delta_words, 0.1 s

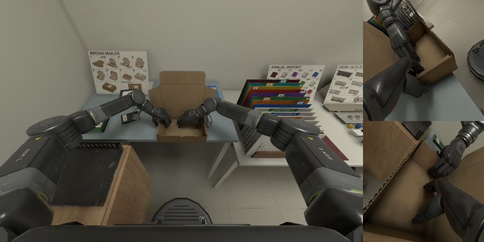R 43 572 453, 0 99 12, -100 -1 10, 95, tips 15 -8 124, 21 102 125, 4 103 125, -13 104 122, -28 103 103. L -115 559 450, 0 100 1, -100 0 0, 26, tips 15 -29 123, 21 -70 125, 4 -71 124, -13 -72 121, -27 -71 109. Base. Head 0 49. Camera 587, 0 75 66, 100 0 0

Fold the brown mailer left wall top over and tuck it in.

R right 3 down 9 near 1 tipnear 1 tipright 1 open 1t500499500i500500500m500500501r500500500l501500501 L left 4 away 1 tipnear 1 tipright 1 close 19t500494499i500507499m500503499r500502500l500501500 B500500500
